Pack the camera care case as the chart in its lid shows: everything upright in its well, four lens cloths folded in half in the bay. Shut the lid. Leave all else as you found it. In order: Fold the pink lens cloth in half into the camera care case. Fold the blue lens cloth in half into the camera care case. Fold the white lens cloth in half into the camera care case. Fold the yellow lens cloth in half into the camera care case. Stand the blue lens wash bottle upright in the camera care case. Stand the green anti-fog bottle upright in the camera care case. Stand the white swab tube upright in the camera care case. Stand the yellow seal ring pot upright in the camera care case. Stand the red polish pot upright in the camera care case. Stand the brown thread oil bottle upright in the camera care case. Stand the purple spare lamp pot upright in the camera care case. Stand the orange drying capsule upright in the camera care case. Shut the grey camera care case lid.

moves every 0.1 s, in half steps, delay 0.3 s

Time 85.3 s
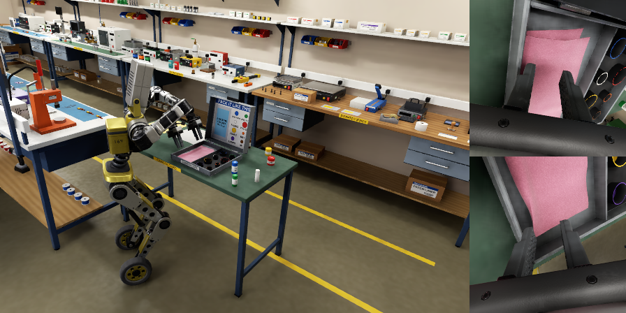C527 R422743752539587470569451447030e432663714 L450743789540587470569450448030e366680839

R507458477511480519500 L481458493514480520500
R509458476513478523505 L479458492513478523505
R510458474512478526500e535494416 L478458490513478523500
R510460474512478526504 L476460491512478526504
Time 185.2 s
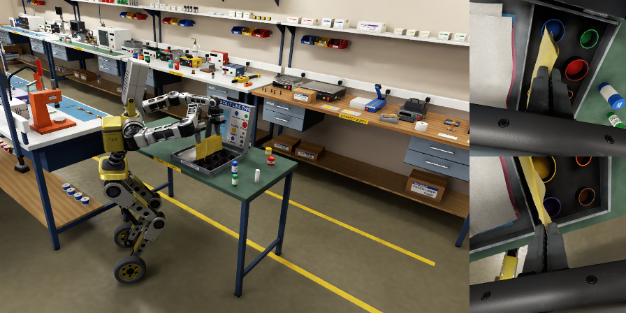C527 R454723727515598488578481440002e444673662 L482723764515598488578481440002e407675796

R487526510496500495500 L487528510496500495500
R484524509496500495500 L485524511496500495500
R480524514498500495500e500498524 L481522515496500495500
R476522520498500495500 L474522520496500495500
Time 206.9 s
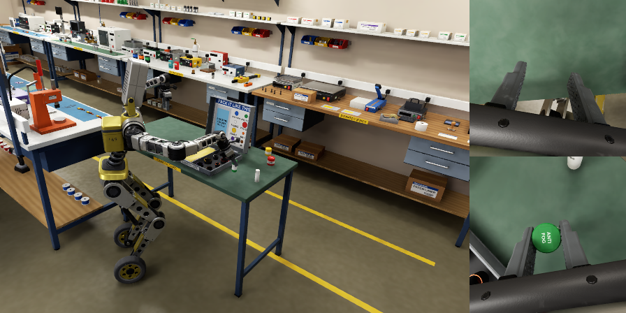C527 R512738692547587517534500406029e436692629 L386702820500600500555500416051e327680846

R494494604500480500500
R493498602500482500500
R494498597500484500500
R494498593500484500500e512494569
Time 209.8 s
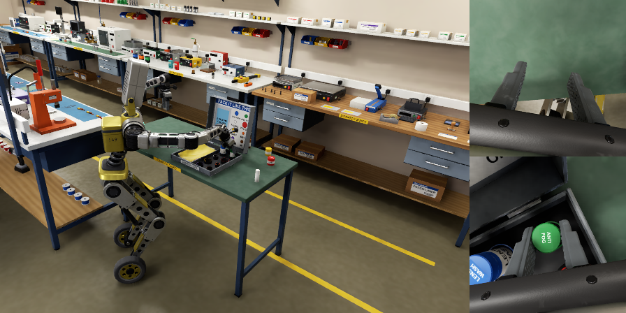C527 R508749753540587531561500421028e447698676 L386702820500600500555500416051e327680846

hold
R500500500500500500513
hold
hold
hold
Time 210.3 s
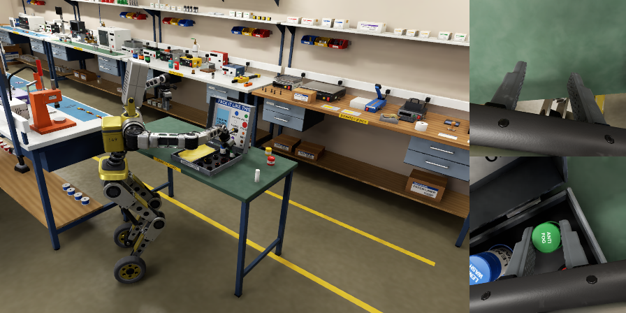C527 R508749753540587531561500421028e447698676 L386702820500600500555500416051e327680846

R497492499
R494478496e502480490
R488464492
R483452488
R482454484
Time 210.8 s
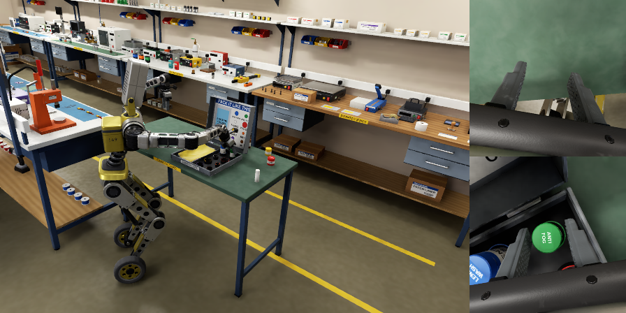C527 R508749753540587530561500421041e447698676 L386702820500600500555500416051e327680846

R483466481
R487482477500502500500
R498490466500504500500
R508496455501508497503
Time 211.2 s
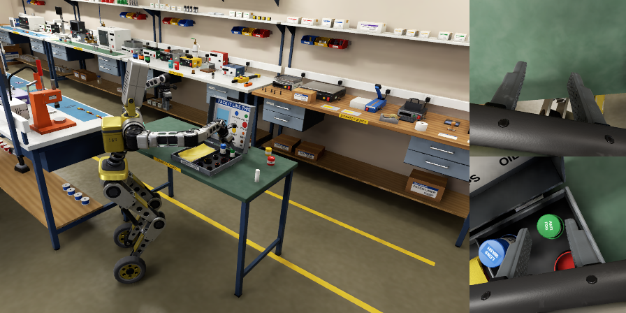C527 R505739750540586531561500421041e447692671 L386702820500600500555500416051e328680846

R518498443503510497500
R529498432503514497500
R535498423502516495500e492494449
R542498417502518495500
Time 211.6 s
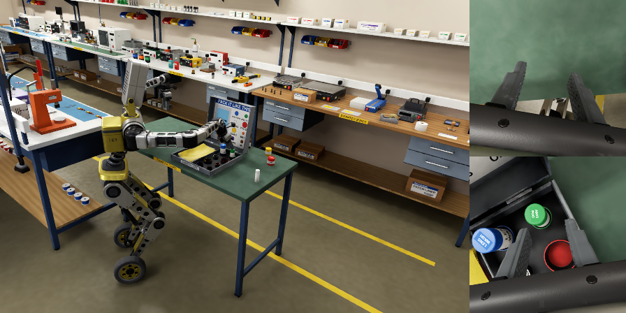C527 R504737743542586529558500419041e447691663 L386702820500600500555500416051e328680846

R548498412502522495500
R551498409501522493503
R550498407503522492500
R551498409504522494500
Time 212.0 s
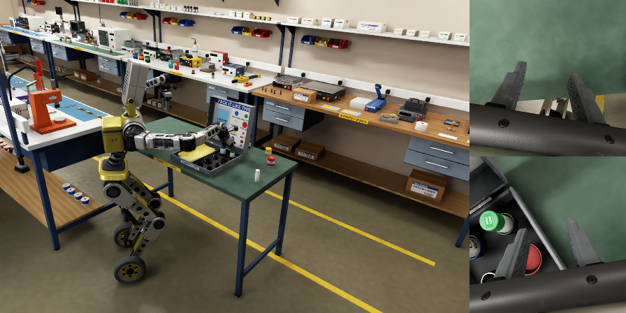C527 R511736727548584526549499413044e446690652 L386702820500600500555500416051e328680846

R553498412502522495500e490498474
R551498418501520493503
R546498422501518493500
R539500432502516495500
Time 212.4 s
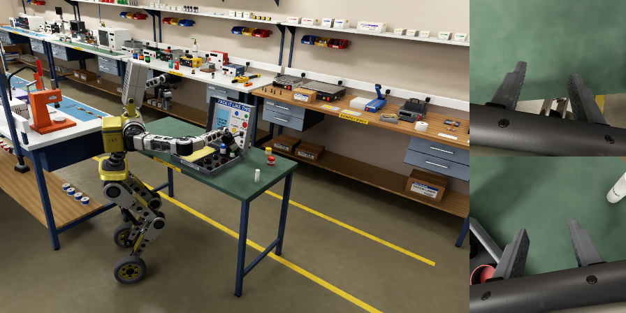C527 R523736707556581519533499406047e443692643 L386702820500600500555500416051e328680846

R533498443502514495500
R525498458501510497500
R518500472501508497500
R511500486
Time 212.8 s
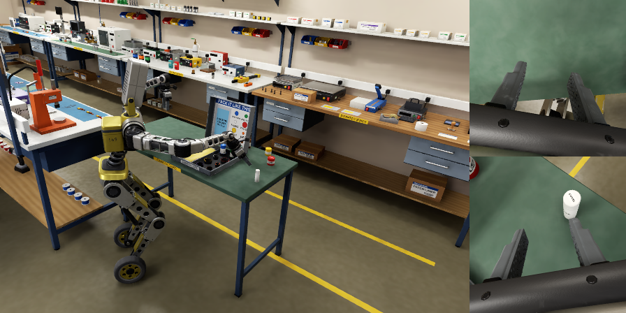C527 R533735690561578512520499402050e442693639 L386702820500600500555500416051e327680846

R504500494
hold
hold
hold
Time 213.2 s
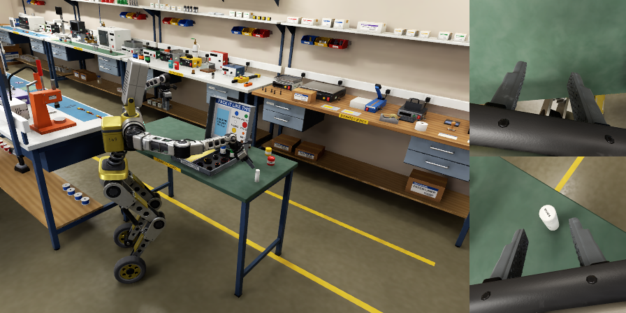C527 R537735683564577509514500401050e441693639 L386702820500600500555500416051e327680846

R507508501
R514518502
R522532505
R528540505
R531544506
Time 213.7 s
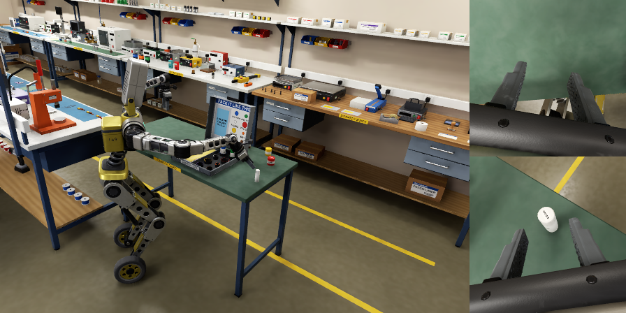C527 R538736683564577509514500401050e442694639 L386702820500600500555500416051e327680846

R531542506
R524532504
R516522502
R509510500
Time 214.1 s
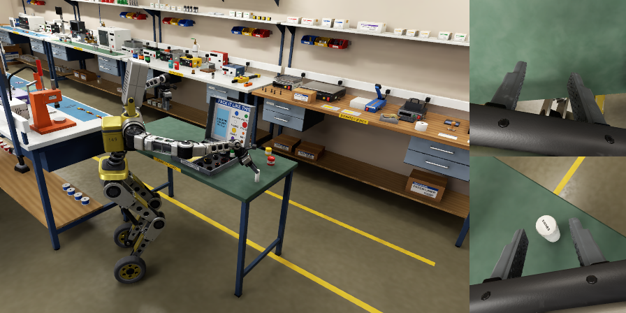C527 R543744684564577509514500401050e444698646 L386702820500600500555500416051e327680846

hold
hold
R500500500500500500463
hold
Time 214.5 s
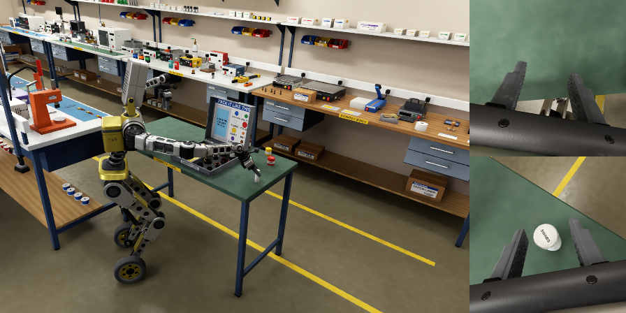C527 R547749685564577509514500401050e446701652 L386702820500600500555500416051e327680846

hold
hold
hold
hold
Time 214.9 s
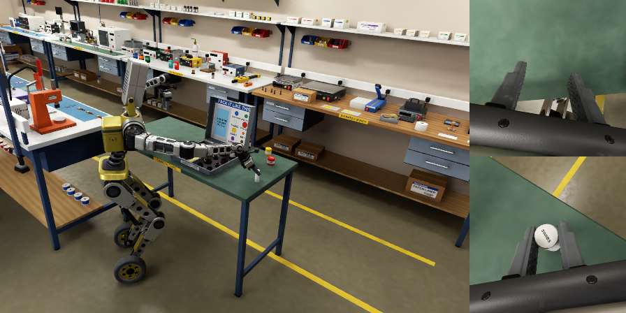C527 R547749685564577509514500401024e446701653 L386702820500600500555500416051e327680846

R498490501
R498476501e500484496
R498462501e499472494
R497456503e500478496
R495464504e499482494
R494476505e501486493
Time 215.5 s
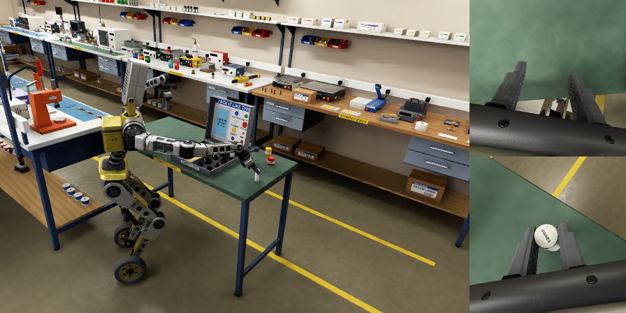C527 R547748685564577509514500401023e446699652 L386702820500600500555500416051e327680846

R488484512500498500500
R479490521500494500500
R468492532500492500500
R459494541500490500500
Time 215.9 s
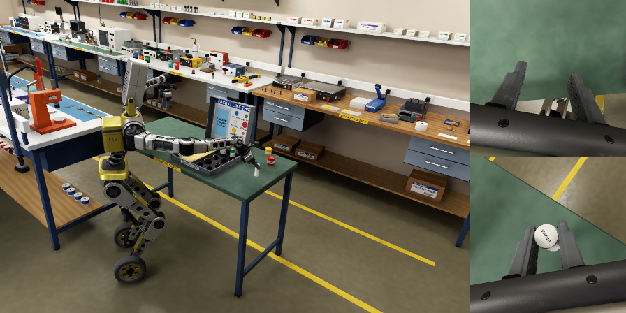C527 R546739686564577509514500401023e445695651 L386702820500600500555500416051e327680846

R451494551500486500500
R444494556500484500500
R437494564501482502500
R432496568501482502500
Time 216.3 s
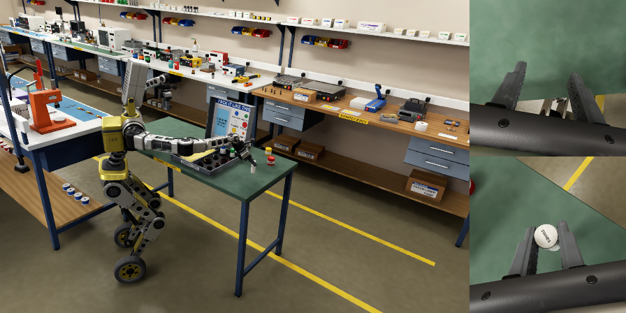C527 R541737691563576512518500402023e444694646 L386702820500600500555500416051e327680846

R429496572500480500500e497488493
R427496572500480500500
R426498575501480502500
R426498575501480502500
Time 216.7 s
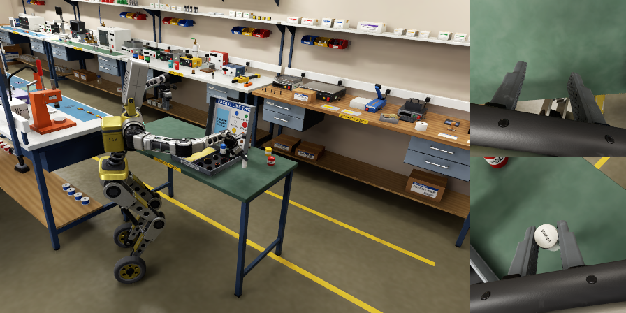C527 R526736706561577520532500405023e443693642 L386702820500600500555500416051e327680846

R426498575500480500500
R427498572500482500500
R432498568500484500500e508490527
R438498561500484500500
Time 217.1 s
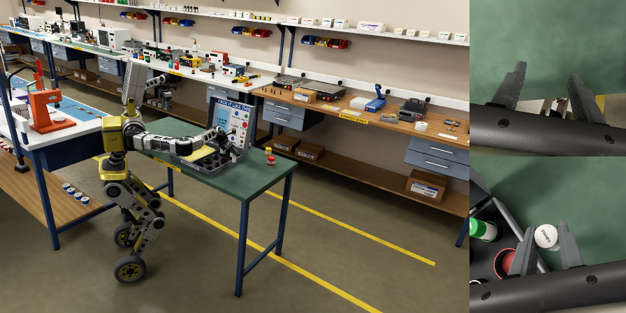C527 R510735722557577529546500411023e443692643 L386702820500600500555500416051e327680846

R442498557500486500500
R450498549500490500500
R457500541501494502500
R465502534501496502500
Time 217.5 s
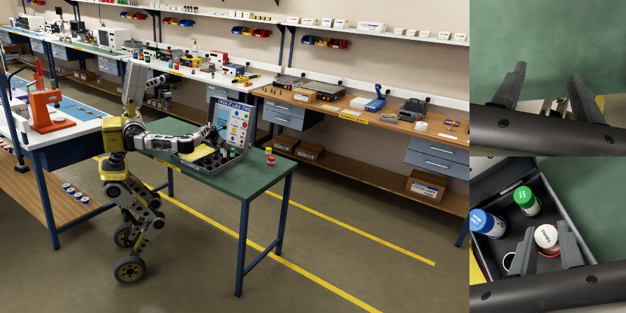C527 R495735737553576536557500418023e445691648 L386702820500600500555500416051e328680846

R473508528
R478516523
R483520516
R488516512
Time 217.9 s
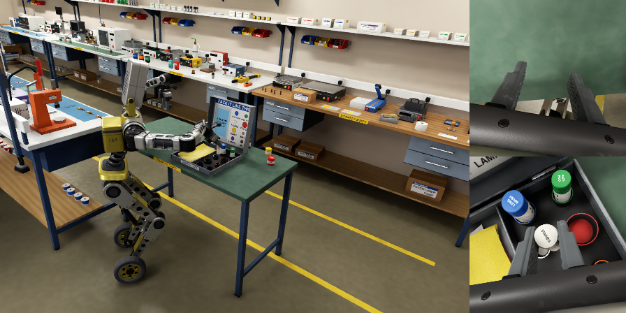C527 R485735746551577539561500421023e446691653 L386702820500600500555500416051e328680846

R494508505
hold
R500502500
hold
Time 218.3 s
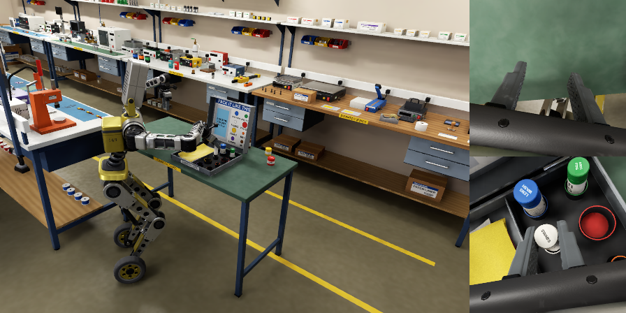C527 R482738750551577539561500421023e447693657 L386702820500600500555500416051e328680846

hold
hold
R500504500
R500510500
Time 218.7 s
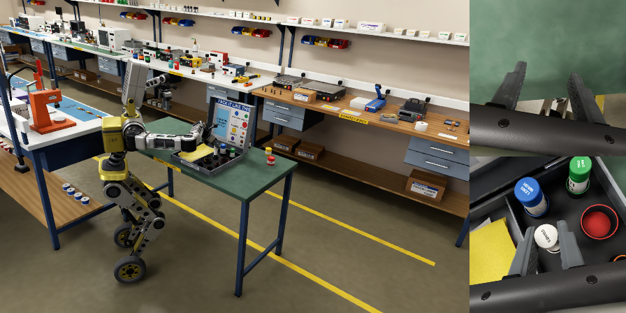C527 R481739750551577539561500421023e447693657 L386702820500600500555500416051e328680846

R500516500
R500518500
R500520500
R500520500
R500520500e501502506
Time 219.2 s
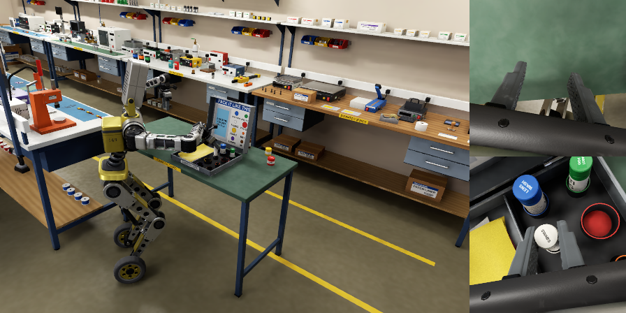C527 R481741750551577539561500421023e447694657 L386702820500600500555500416051e328680846

R498518501
R498512501
R500510500
hold
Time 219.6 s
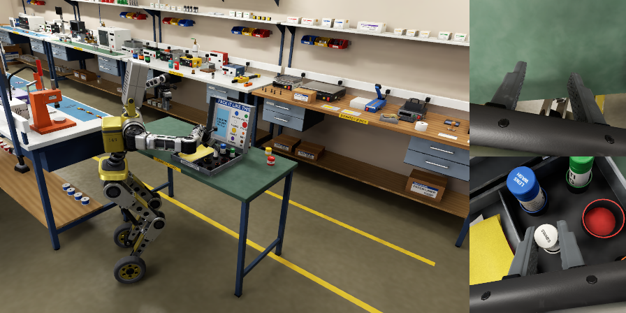C527 R481745750551577539561500421023e447696657 L386702820500600500555500416051e328680846

R500502500
hold
hold
R500502500500500500514
hold
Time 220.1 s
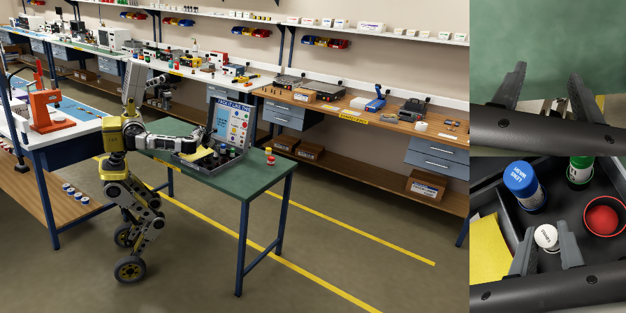C527 R481747751551577540561500421023e447696657 L386702820500600500555500416051e327680846

hold
hold
R497492497
R491482495
R485470491
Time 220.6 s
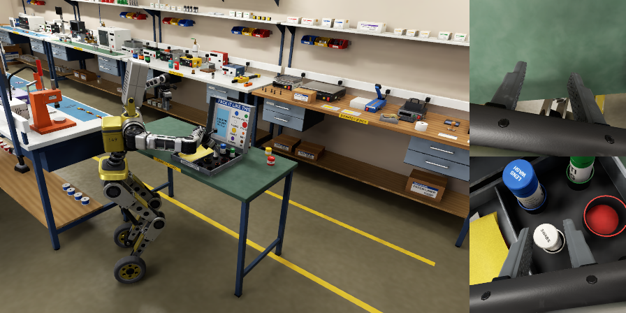C527 R481747751551577539561500421037e447697657 L386702820500600500555500416051e327680846

R480460485
R477458478
R476462476
R477472469498500501500
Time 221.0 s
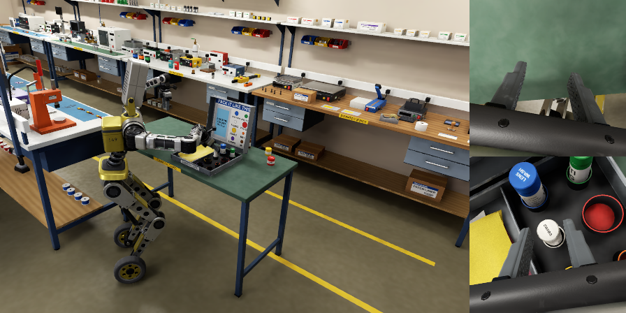C527 R479744750551576540561500421037e447695656 L386702820500600500555500416051e327680846

R478476462498498501500
R480478452498498501503
R482480440497498503500e480484446
R481480429495496504500e472484434
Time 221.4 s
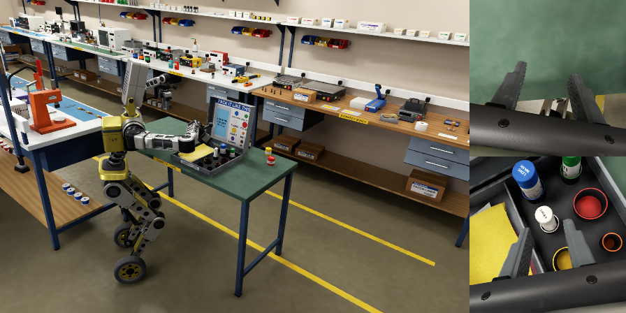C527 R474735743551577539561500421037e445691650 L386702820500600500555500416051e327680846

R482482422495494504500e464490426
R484482415495494504504e456494423
R483482409494496507500
R482484403494494507503
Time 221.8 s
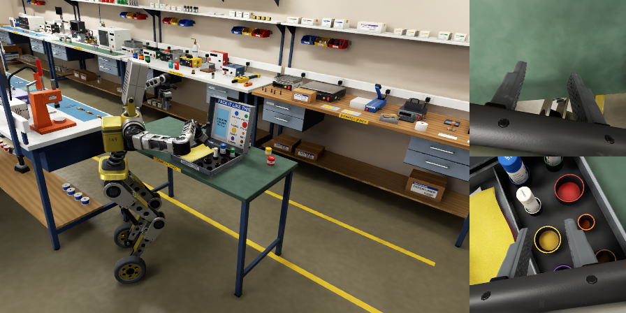C527 R469730729548579539563499423040e441688638 L386702820500600500555500416051e327680846

R484484397494494505500
R485484395494494505503
R487486394493492508500
R486488392493492508503
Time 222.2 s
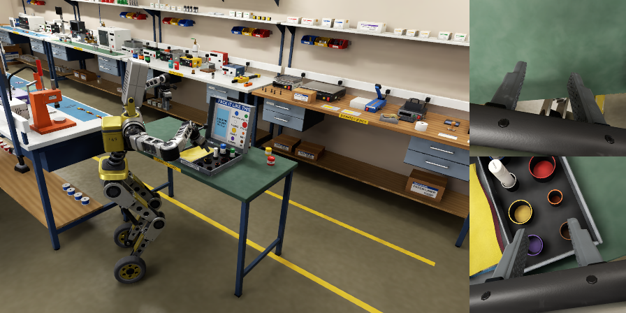C527 R466726709543582538567499426047e429688620 L386702820500600500555500416051e327680846

R488486391493494508500
R489486393493494508503
R490488395492492506500
R491490397492492506503
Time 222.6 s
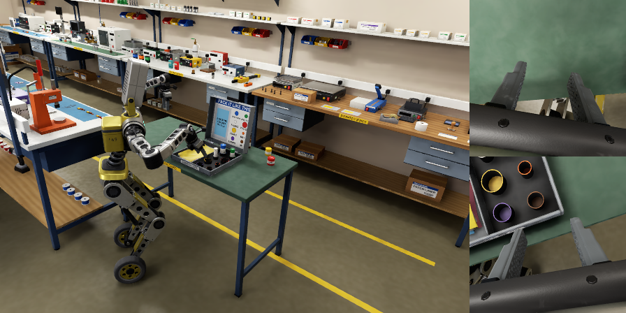C527 R463724688538585537570499429053e411691604 L386702820500600500555500416051e327680846

R490490401493494508500
R492492409494494507503e456514489
R494492415494494505500e464518494
R495492421494496505500
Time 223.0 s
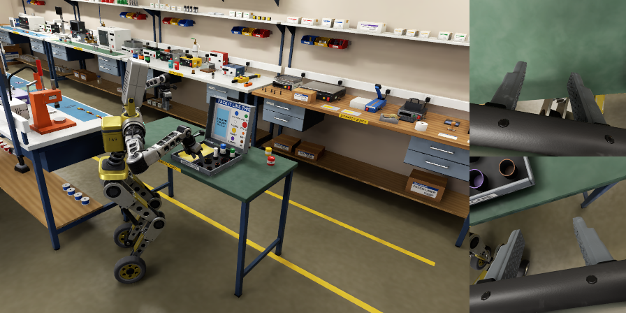C527 R460721666532588534574499433059e395694597 L386702820500600500555500416051e327680846

R495494430494496505500
R495496441495496504503
R496496451497498503500
R497498464497498503500
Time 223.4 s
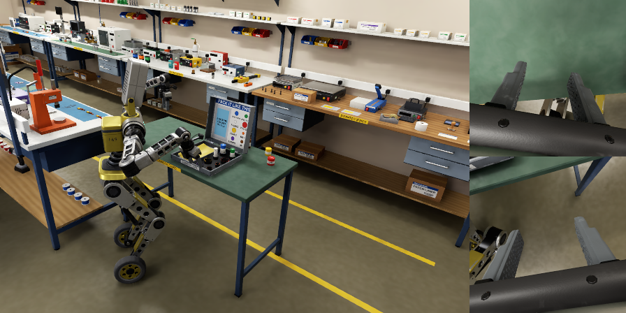C527 R458719645526591531577500437062e387697595 L386702820500600500555500416051e327680846

R498498477
R501498487
hold
hold
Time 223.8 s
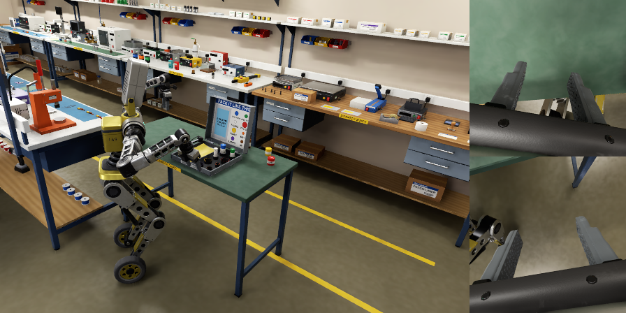C527 R457718635523592530579500439065e384698595 L386702820500600500555500416051e327680846

hold
B499500498
B498500492
B496500482
B495500472
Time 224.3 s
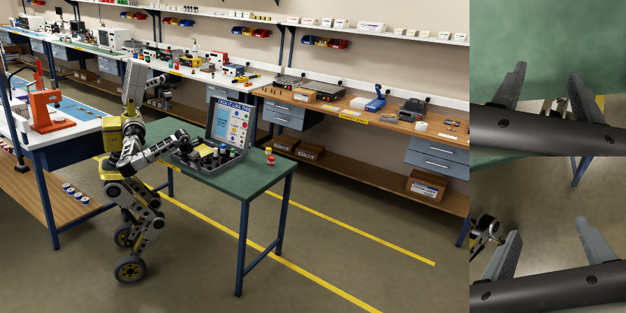C527 R457718634523593530579500438065e384698595 L386702820500600500555500416051e327680846

R499500498 B494500464
B492500456
R497500499 L502500499 B490501448
B489501441
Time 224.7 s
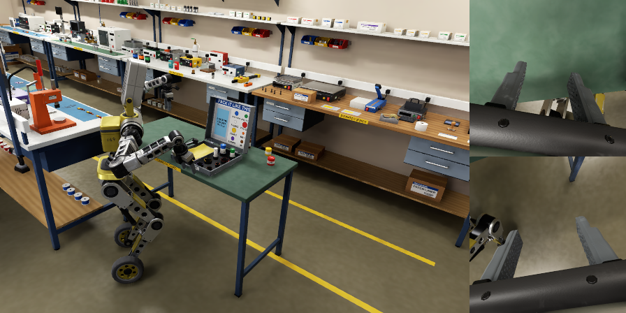C527 R452718628525593529576500435065e376698592 L390702818500600500550500414051e332680846

B488501435
B487501429
R499500498 B487501425
B486501422
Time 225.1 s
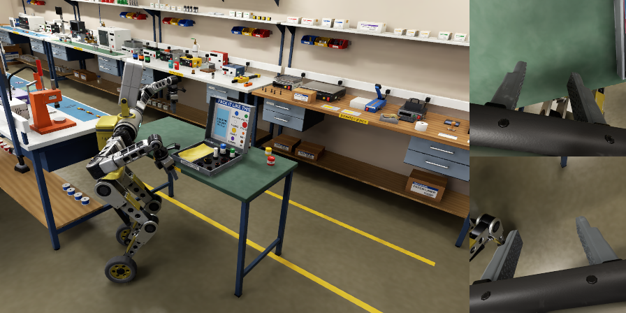C527 R432718612529593525565500424065e352698588 L401702808500600500537500407051e349680846

B486501420
B485501419
B485501419
L500500500 B486501420
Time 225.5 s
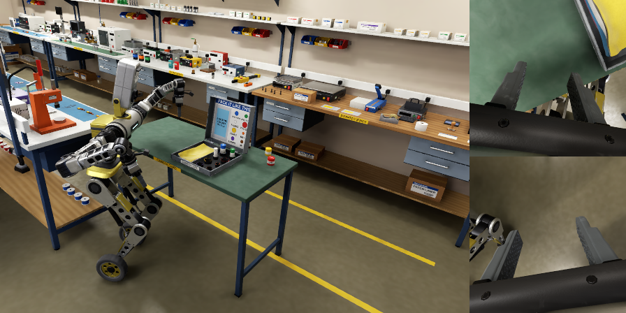C527 R396718591534593517543500410065e318698588 L416702789500600500512500401051e372680840

B486501423
B487501426
B487501431
B488501436
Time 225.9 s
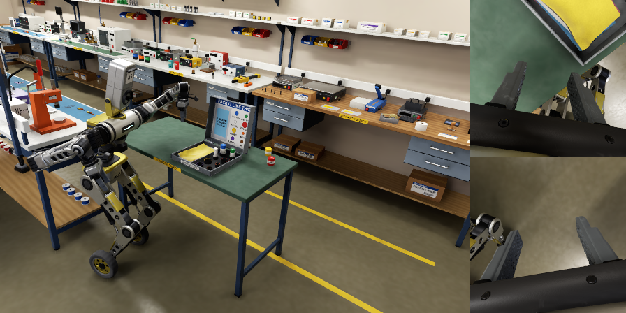C527 R358718581537593508520500402065e280698597 L425702768500600500487500401051e395680828

B490500442
B491500449
R502502499 B492500458
B494500466
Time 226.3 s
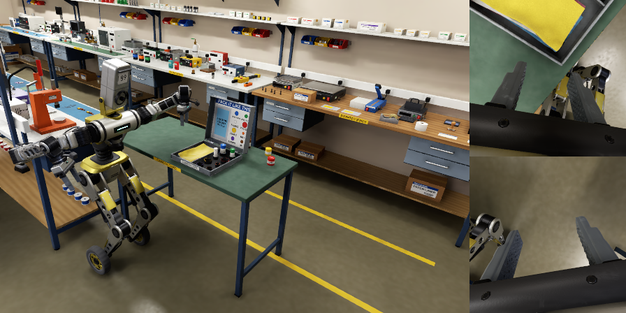C527 R324718580538593500500500400065e251698612 L429702750500600500467500406051e411680814

R503500501 L501500502 B496500475
B497500484
L499500503 B499500493
R502500499 L499500503 B501500498
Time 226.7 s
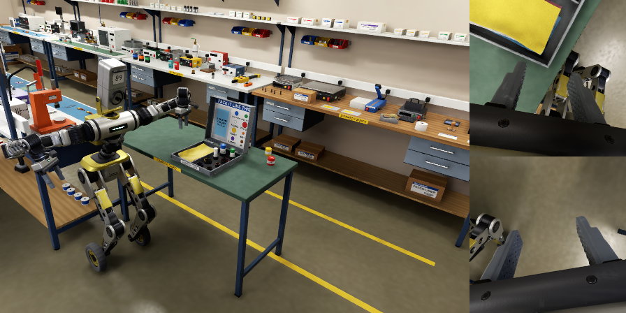C527 R305718582538593495487500401065e234698624 L429702738500600500456500410051e420680803

B505500500
B509500500
R500500500 B514500500
B517500500
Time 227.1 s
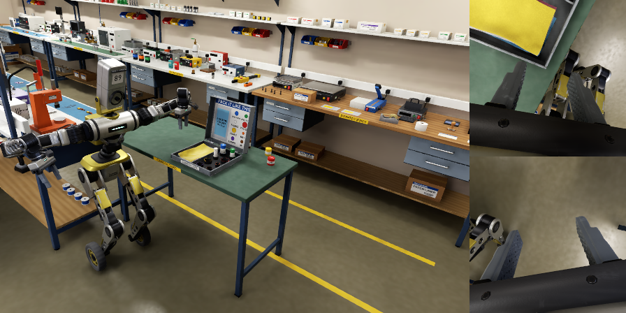C527 R302718583537593495485500401065e231698627 L429702736500600500454500411051e422680800

B521500500
B525500500
B529500500
B532500500
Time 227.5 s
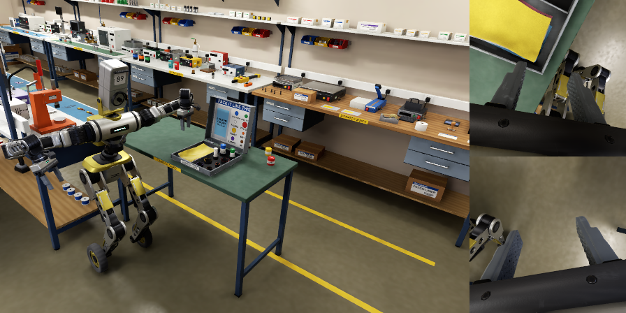C527 R307718578537593495485500401065e235698623 L434702732500600500454500411051e426680797

B536500500
B539500500
B542500500
B546500500
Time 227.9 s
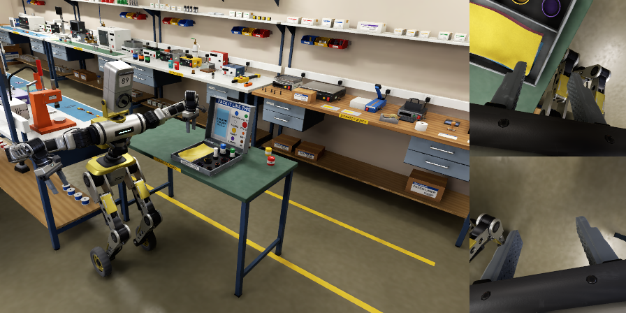C527 R317718570537593495485500401065e244698615 L443702723500600500454500411051e435680788

B549500501
B552501501
B555500500
B558500500
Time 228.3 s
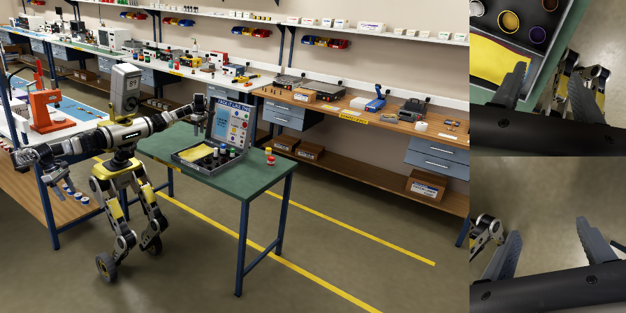C527 R331718557537593495485500401065e258698603 L457702710500600500454500411051e449680776

B560500500
B562500500
B564500500
B567500500
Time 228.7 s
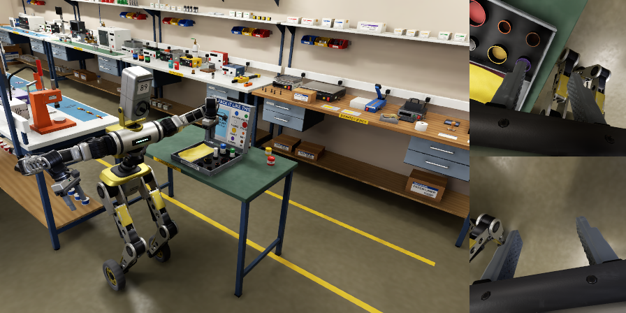C527 R349718540537593495486500401065e276698587 L476702694500600500454500411051e466680760

B569500500
B570500500
B571500500
B572500500
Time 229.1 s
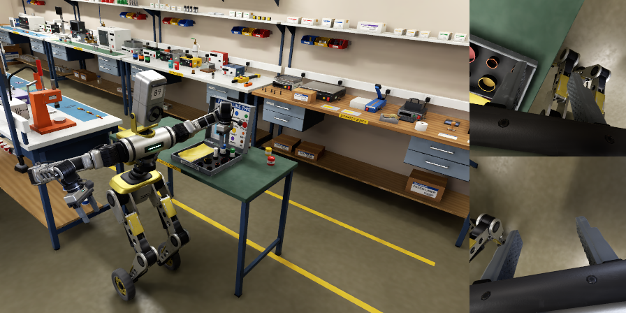C527 R370718521537593495486500401065e297698568 L497702675500600500454500411051e487680742

B574500501
B575500501
B575500500
B575500500
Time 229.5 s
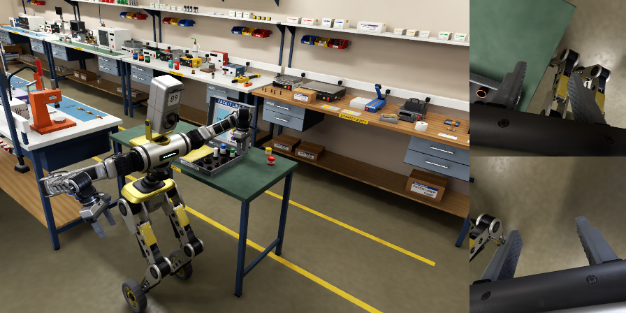C527 R394718500537593495486500401065e320698547 L520702654500600500454500411051e510680721

B576500500
B576500500
B576500500
B575500500
